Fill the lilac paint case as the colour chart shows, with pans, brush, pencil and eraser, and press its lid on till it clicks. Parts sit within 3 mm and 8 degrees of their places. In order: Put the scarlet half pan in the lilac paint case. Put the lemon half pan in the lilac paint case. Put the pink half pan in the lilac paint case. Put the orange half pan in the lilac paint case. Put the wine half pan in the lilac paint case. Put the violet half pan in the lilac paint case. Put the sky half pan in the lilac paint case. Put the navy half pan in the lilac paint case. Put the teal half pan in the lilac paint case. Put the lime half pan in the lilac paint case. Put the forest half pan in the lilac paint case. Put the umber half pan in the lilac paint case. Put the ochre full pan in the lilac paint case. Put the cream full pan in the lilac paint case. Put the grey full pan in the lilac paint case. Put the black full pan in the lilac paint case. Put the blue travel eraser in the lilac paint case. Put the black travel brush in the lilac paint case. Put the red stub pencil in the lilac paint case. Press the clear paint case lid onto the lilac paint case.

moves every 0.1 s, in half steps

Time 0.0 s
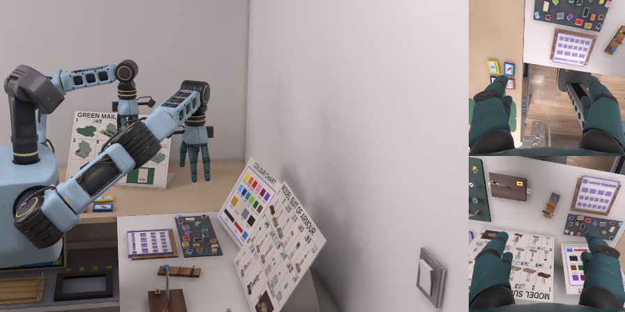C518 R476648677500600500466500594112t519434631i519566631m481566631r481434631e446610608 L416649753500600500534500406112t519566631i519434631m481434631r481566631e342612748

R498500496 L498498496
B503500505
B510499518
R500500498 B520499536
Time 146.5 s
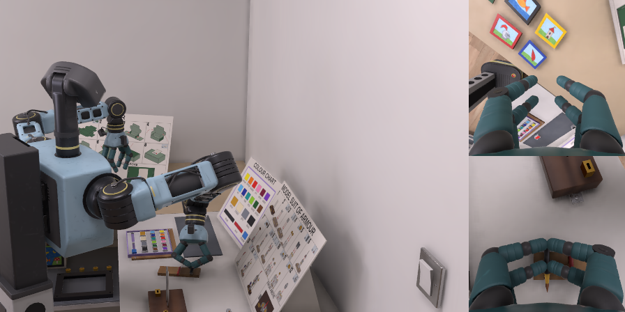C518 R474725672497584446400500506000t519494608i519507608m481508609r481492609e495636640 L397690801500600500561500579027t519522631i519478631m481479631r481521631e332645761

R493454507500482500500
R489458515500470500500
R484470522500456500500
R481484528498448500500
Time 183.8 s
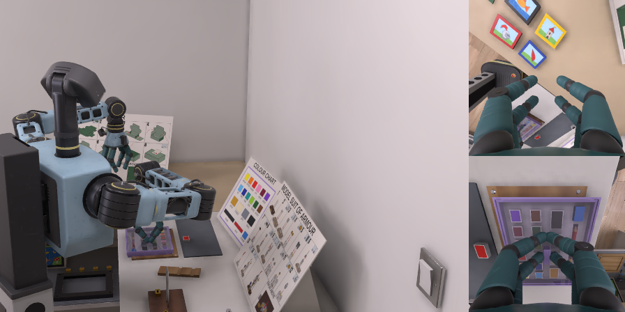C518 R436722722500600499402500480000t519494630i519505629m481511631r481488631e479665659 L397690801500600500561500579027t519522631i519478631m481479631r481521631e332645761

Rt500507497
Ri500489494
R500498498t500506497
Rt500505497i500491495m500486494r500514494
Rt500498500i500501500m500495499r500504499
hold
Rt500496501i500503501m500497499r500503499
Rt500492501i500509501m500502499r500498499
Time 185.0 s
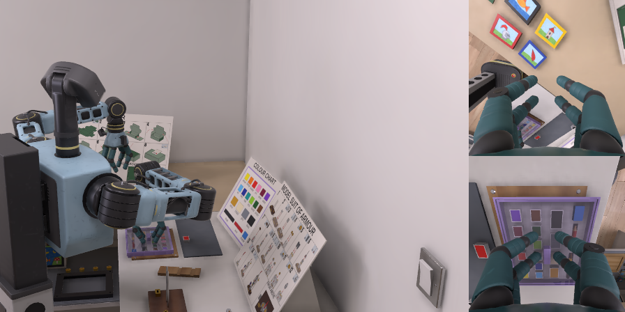C518 R436722722500600499402500480025t519479631i519520631m481519631r481481631e479665659 L397690801500600500561500579027t519522631i519478631m481479631r481521631e332645761

R500486496
R500464496
R504428480
R512394455t500501500i500499500
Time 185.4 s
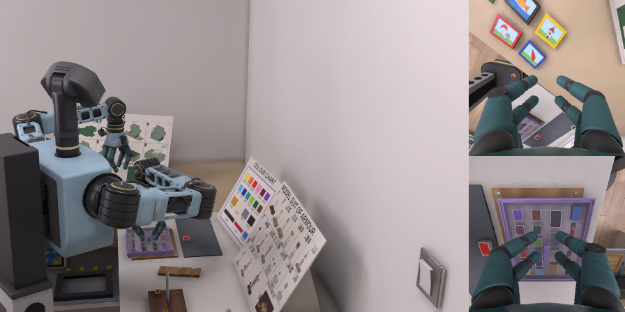C518 R436718721500600500402500480026t519479631i519521631m481520631r481480631e480663658 L397690801500600500561500579027t519522631i519478631m481479631r481521631e332645761

R522384416
R533394378
R540412354e583452404
R543424341e582454388
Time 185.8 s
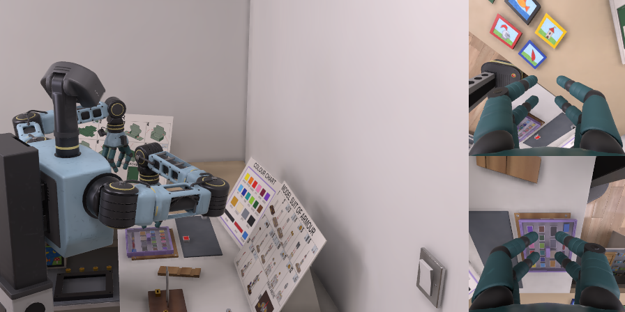C518 R440702707500600501402500480024t519480631i519520631m481520631r481480631e490657649 L397690801500600500561500579027t519522631i519478631m481479631r481521631e332645761

R539438356498500500500e564460395
R529452383e546472413
R519470422
hold
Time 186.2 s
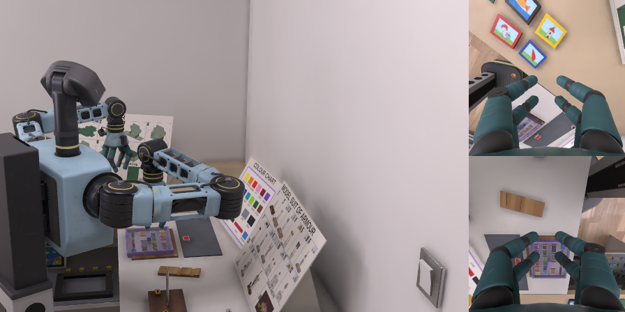C518 R445694689500600502402500480024t519480631i519520631m481520631r481480631e499652634 L397690801500600500561500579027t519522631i519478631m481479631r481521631e332645761

hold
R501498492
hold
hold
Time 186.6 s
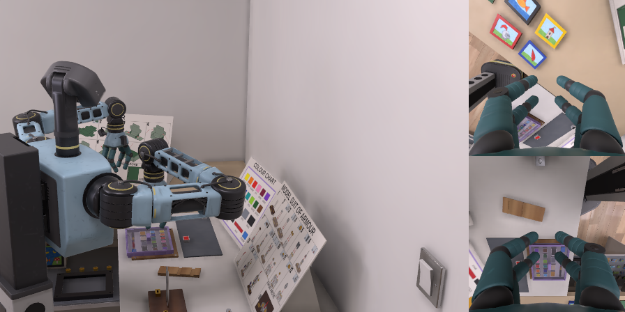C518 R446693686500600500402500480024t519480631i519520631m481520631r481480631e500651633 L397690801500600500561500579027t519522631i519478631m481479631r481521631e332645761

hold
hold
hold
hold
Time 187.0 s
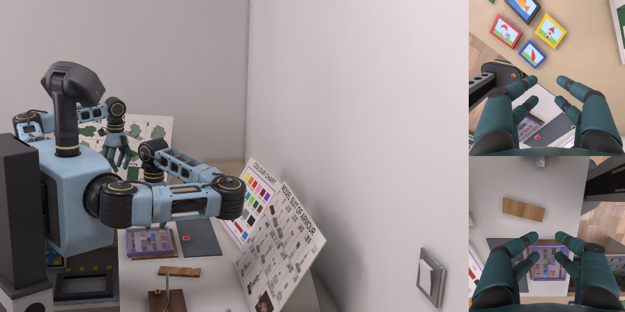C518 R446693686500600500402500480024t519480631i519520631m481520631r481480631e500651633 L397690801500600500561500579027t519522631i519478631m481479631r481521631e332645761

hold
hold
hold
hold
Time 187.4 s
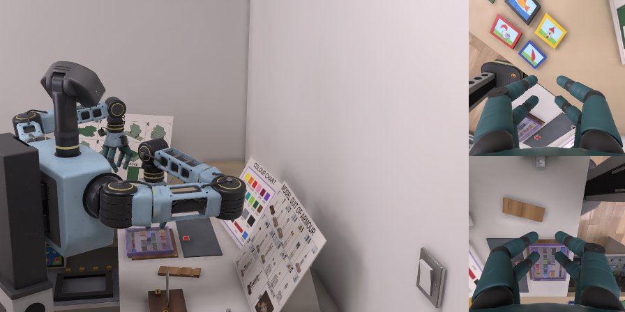C518 R446693686500600500402500480024t519480631i519520631m481520631r481480631e500651633 L397690801500600500561500579027t519522631i519478631m481479631r481521631e332645761

done
